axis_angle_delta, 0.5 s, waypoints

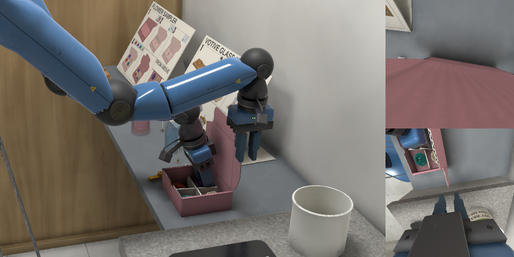R 639 -125 186, 0 5 -100, 99 14 0, 22. L 590 41 23, 30 4 -95, 14 -99 0, 49. Base. Camera 220 -1407 848, 20 89 -41, 98 -20 5

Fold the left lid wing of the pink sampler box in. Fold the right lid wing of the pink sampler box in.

right position: 0.0 0.0 0.0; rotation: -0.24 0.31 -0.92 0.2
left position: -0.2 0.4 5.6; rotation: 0.71 -0.70 -0.06 0.5
base: 0.0 0.0 0.0
